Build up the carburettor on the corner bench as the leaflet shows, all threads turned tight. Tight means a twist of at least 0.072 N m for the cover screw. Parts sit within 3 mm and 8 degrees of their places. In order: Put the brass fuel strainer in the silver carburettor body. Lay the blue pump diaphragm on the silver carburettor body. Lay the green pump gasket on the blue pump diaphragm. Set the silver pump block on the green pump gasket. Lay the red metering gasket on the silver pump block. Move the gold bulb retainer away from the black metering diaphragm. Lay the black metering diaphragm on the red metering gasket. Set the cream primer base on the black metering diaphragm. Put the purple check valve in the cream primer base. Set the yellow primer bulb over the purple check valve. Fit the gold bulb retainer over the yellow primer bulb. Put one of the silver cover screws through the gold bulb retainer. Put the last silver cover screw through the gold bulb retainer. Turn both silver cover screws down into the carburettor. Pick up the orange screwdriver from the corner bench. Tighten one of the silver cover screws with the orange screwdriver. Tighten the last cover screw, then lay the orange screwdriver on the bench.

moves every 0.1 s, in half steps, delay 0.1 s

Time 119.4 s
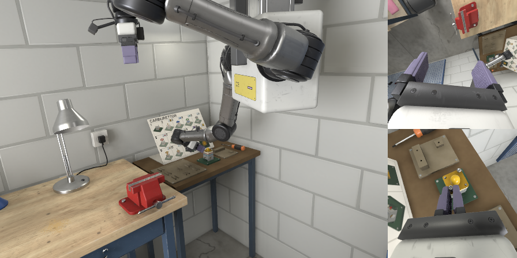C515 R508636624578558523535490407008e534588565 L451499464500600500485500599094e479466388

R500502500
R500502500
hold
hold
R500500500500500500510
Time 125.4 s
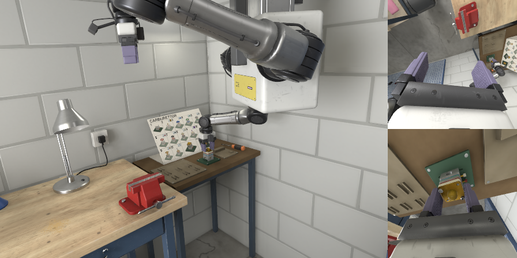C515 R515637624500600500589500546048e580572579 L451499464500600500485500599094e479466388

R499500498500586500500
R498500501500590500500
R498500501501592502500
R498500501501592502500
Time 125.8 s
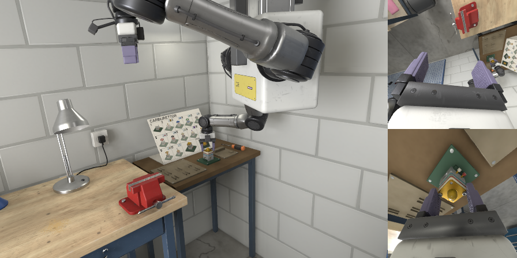C515 R515637624501600500600499492057e576579572 L451499464500600500485500599094e479466388

R499500498500588500500e469530463
R498500501498582501507
R498500501500560500500
R498500501500536500500
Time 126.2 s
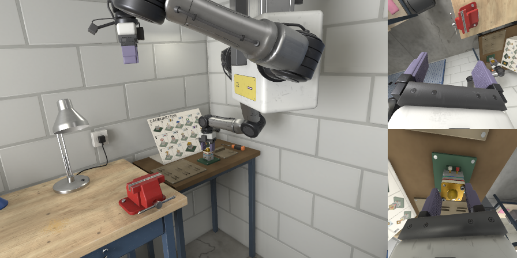C515 R515637624500600500579500438049e570585565 L451499464500600500485500599094e479466388

R498500501500508500500
R500500500500484500500
R502500499500446500500
R500500500500412500500
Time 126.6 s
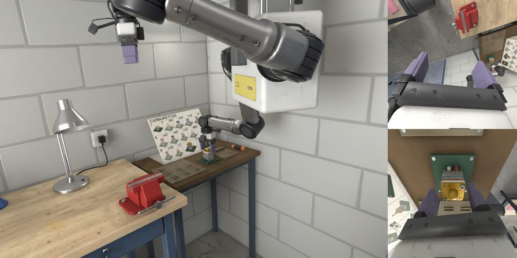C515 R514637624500600500578500438063e568586563 L451499464500600500485500599094e479466388

R501498502500392500500
R501500502501388502500
R500500500501390502500
R499500498500396500477
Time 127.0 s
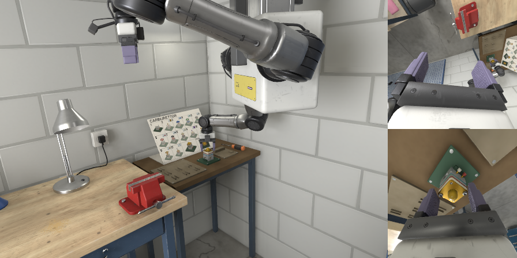C515 R515637625500600500600500498063e576579572 L451499464500600500485500599094e479466388

R500498500500424500500
R500500500500458500500
R500500500498490501500
R500500500500514500500
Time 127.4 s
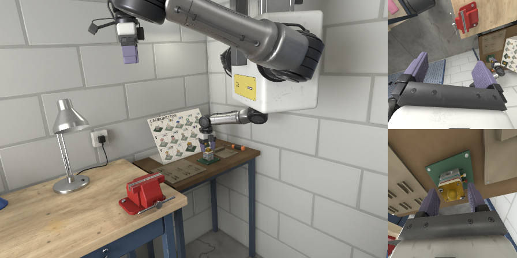C515 R515637624500600500586500551056e581572580 L451499464500600500485500599094e479466388

R500500500500544500500
R499500498500570500500
R499500498500584500500
R499500498500590500500
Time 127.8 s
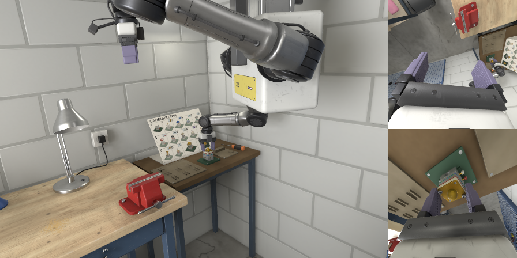C515 R515637624500600500598500522054e579575577 L451499464500600500485500599094e479466388

R498500501498592501500
R498500501498590501500
R498502501500586500500
R500502500500580500507
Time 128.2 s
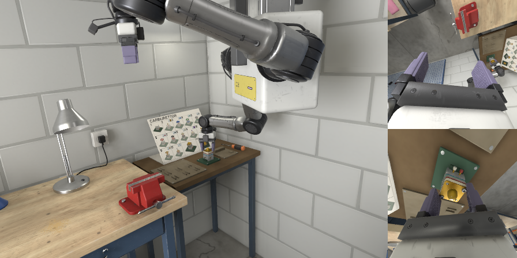C515 R515637624500600500593500462055e573582568 L451499464500600500485500599094e479466388

R497502499500560500500e476516475
R497500499500536500500
R501500502500510500500
R503500501500492500500
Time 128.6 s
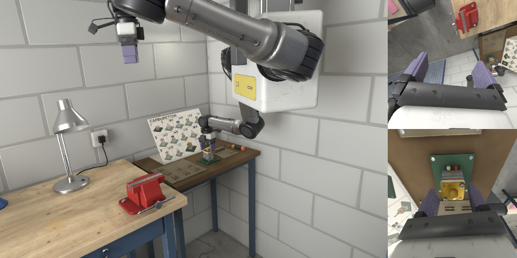C515 R514637624500600500573500431063e568586563 L451499464500600500485500599094e479466388

hold
hold
hold
R500500500500456500500
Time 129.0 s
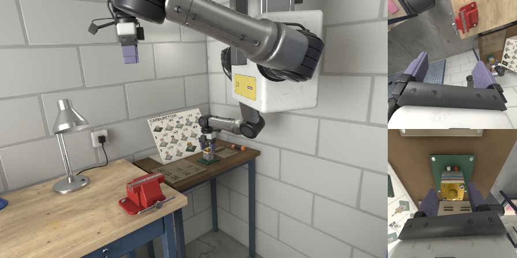C515 R515637624500600500576500435063e569586563 L451499464500600500485500599094e479466388

R501500502500414500500
R502498503500390500500
R501500502500388500500
R499500498501388502500
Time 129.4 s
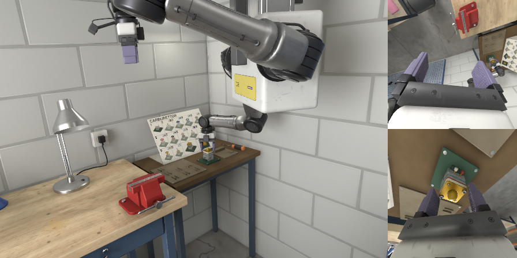C515 R515637625501600500599499487063e574581570 L451499464500600500485500599094e479466388

R499500498498396501476
R500500500498424501500
R498500501500458500500
R499500498500490500500
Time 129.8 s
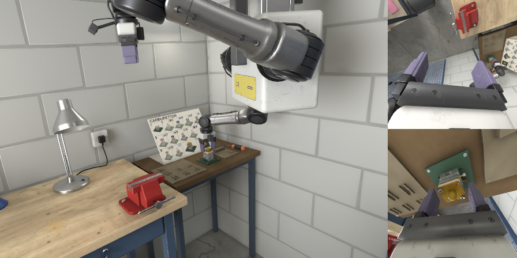C515 R515637625500600500587500549063e580572579 L451499464500600500485500599094e479466388

R499500498500514500500
R501500502500544500500
R500500500500568500500
R500500500500584500500
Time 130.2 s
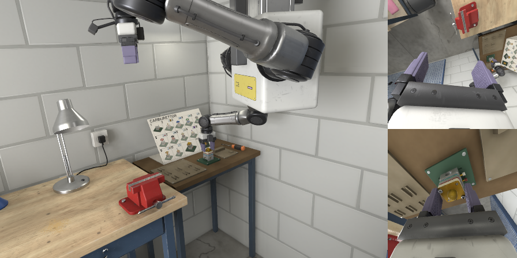C515 R515637625500600500592500540050e580573579 L451499464500600500485500599094e479466388

R500500500500590500500
R500500500500590500500
R500500500500590500500
R500500500500586500500
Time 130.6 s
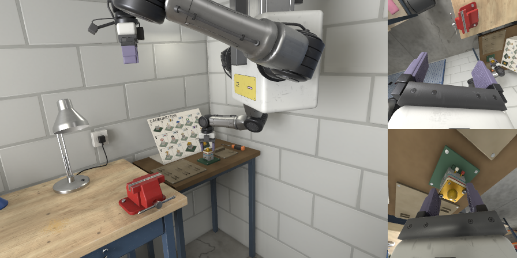C515 R515637624500600500597500477056e575580571 L451499464500600500485500599094e479466388

R500500500501580502507
R498500501501560502500
R498500501500536500500
R498500501500506500500
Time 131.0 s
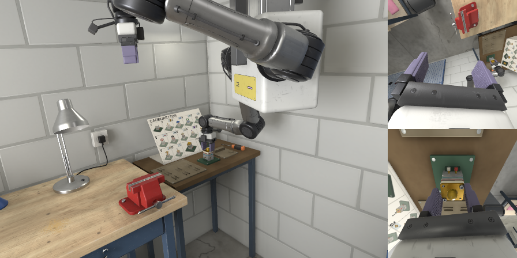C515 R515637624500600500574500432047e568586563 L451499464500600500485500599094e479466388

R500500500500482500500
R502500499500446500500e532480530
R500500500500412500500
R499498503500392500500
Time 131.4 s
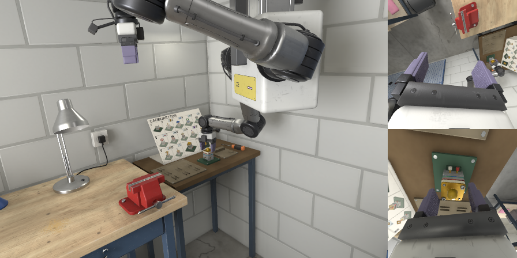C515 R515637624500600500587500450063e570585565 L451499463500600500485500599094e479466388

R500500500500386500500
R500500500500388500500
R500500500498396501477
R500498500498424501500
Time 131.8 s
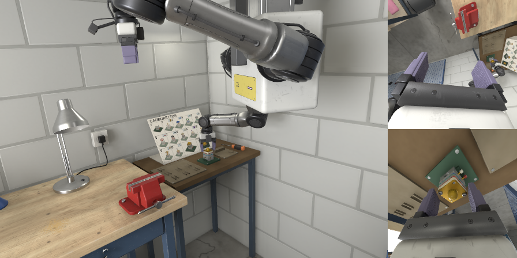C515 R515637624501600500596499526063e578576576 L451499464500600500485500599094e479466388

R500500500498458501500
R499500498500490500500
R500500500500514500500
R500500500500544500500
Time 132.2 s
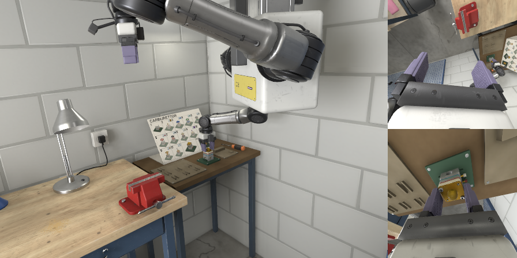C515 R515637624500600500587500550047e581572581 L451499464500600500485500599094e479466388

R500500500500572500500
R500500500500586500500
R500500500500590500500
R500500500500590500500
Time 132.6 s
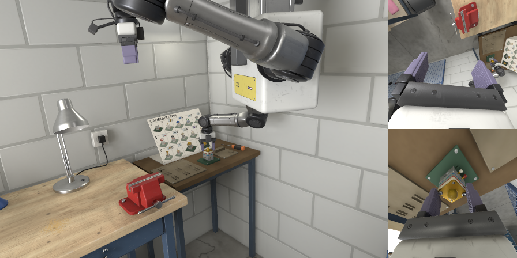C515 R515637624500600500600500507056e578576575 L451499464500600500485500599094e479466388

R500500500500590500500
R500500500500586500500
R498500501501580502506
R498500501501560502500
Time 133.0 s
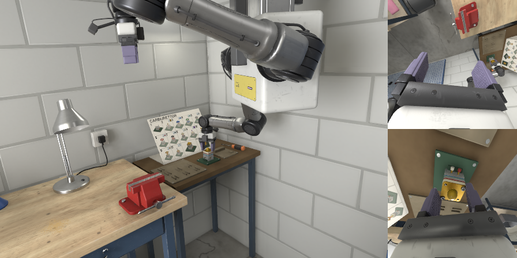C515 R515637625500600500586499449053e572583567 L451499464500600500485500599094e479466388

R497500499500536500500
R498500501500508500500
R500502500500490500500
hold
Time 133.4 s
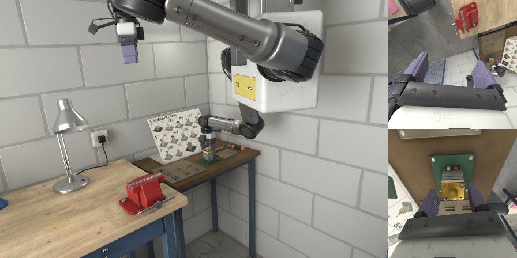C515 R514637625500600500574500432062e568586563 L451499464500600500485500599094e479466388

R500500500
R500498500500498500500
hold
R500500500500492500500
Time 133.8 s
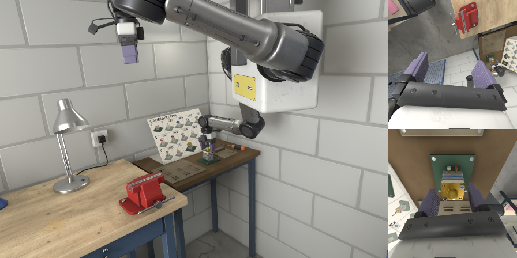C515 R515637624500600500576500435062e569586564 L451499464500600500485500599094e479466388

R500500500500458500500
R500500500502418499500
R501500502502394499500
R500500500500388500500
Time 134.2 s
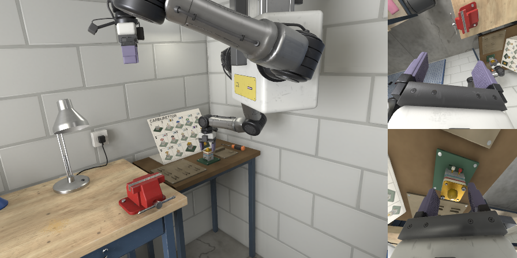C515 R515637624501600500595500468062e572583567 L451499464500600500485500599094e479466388

R500500500498388501500
R500498500498394501477
R500500500500424500500e520462542
R500500500500458500500
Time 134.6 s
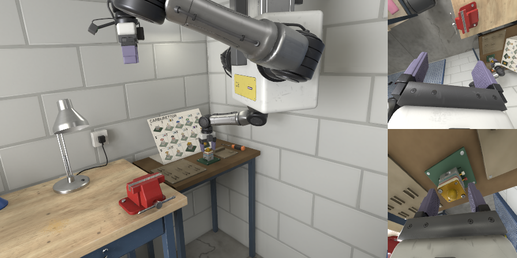C515 R515637624500600500594500535062e580574578 L451499464500600500485500599094e479466388

R499500498500490500500
R500500500498514501500
R500500500500544500500
R498500501500570500500
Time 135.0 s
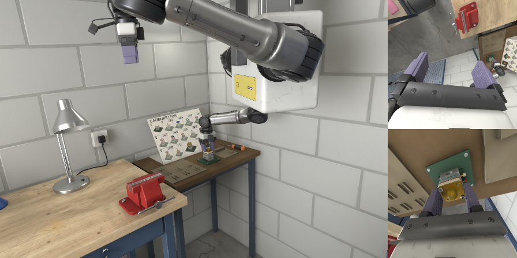C515 R515637624500600500589500546049e581572580 L451499464500600500485500599094e479466388

R500500500500586500500
R499500498501590502500
R500500500501592502500
R498500501500590500500
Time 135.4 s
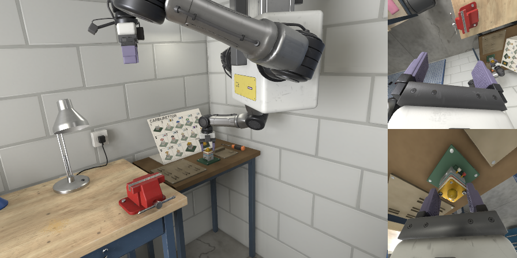C515 R515637624500600500600500492057e577578573 L451499464500600500485500599094e479466388

R500500500498588501500
R499502498500580500506
R499502498500560500500
R500502500500536500500
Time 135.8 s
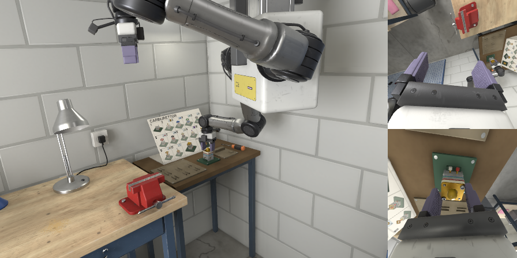C515 R515637624500600500579500439050e571584565 L451499464500600500485500599094e479466388

R500502500500510500500
R500502500500484500500
R500500500500446500500
R499498503501412502500
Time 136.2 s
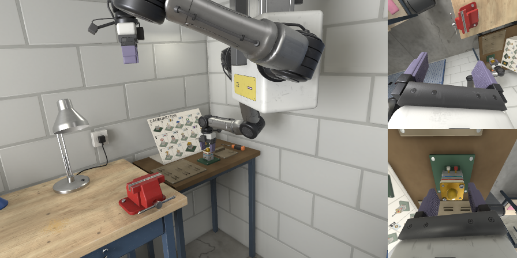C515 R515637624500600500578500437062e569586563 L451499463500600500485500599094e479466388

R499498503501392502500
R500500500500386500500
R500500500500388500500
R500500500500396500477
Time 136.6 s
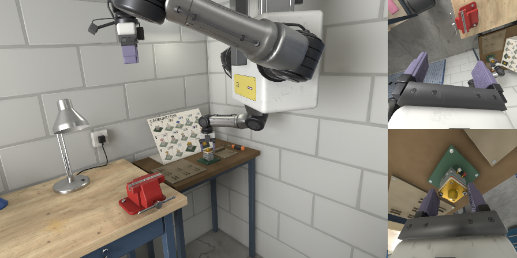C515 R515637624500600500600500508062e577579573 L451499464500600500485500599094e479466388

R500500500500424500500
R500500500500458500500
R499500498500490500500
R502500499500514500500
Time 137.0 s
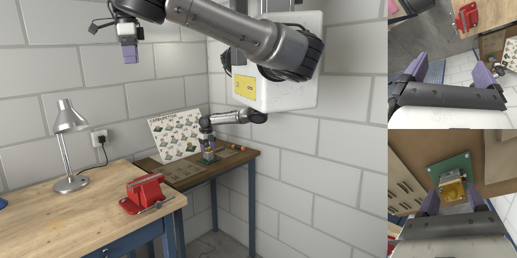C515 R514637624500600500586500551055e581572580 L451499464500600500485500599094e479466388

R500500500500544500500
R500500500500570500500
R500500500500586500500
R500500500498590501500
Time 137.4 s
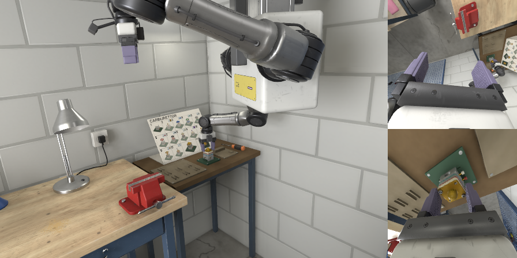C515 R515637624500600500597500522054e579575577 L451499464500600500485500599094e479466388

R498500501500592500500
R499500503500590500500e470532462
R499500498501586502500
R500500500501580502506
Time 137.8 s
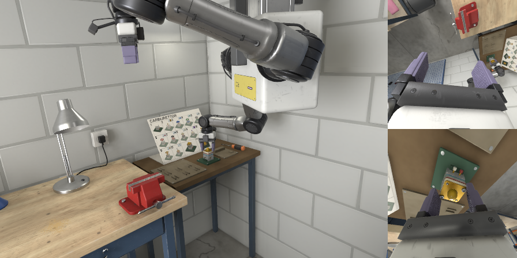C515 R515637625500600500593500462055e574582569 L451499464500600500485500599094e479466388

R499500498500560500500
R500502500500536500500
R500502500500510500500
R500500500500492500500
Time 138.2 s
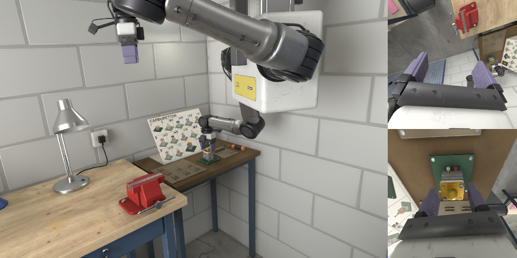C515 R515637624500600500573500431062e569586563 L451499464500600500485500599094e479466388

R500500500500488500500
hold
hold
hold
R500472500
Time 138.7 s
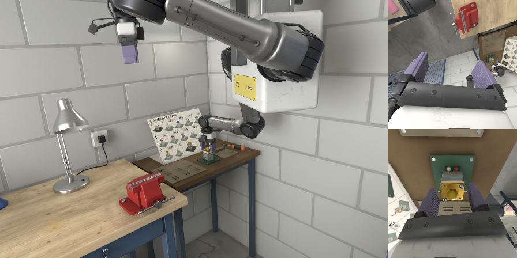C515 R515637624500600500576500435062e569586564 L451499464500600500485500599094e479466388

R506448506499506503480
R532454525496530512500
R560484546491558520500
R585512561486578527500
